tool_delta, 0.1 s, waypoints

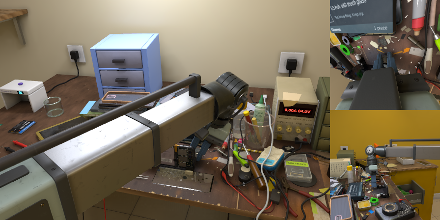R 55 489 624, -37 92 12, 87 39 -29, 16. Camera 512, -3 49 87, 100 6 0

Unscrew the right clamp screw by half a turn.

R500499500499500500505
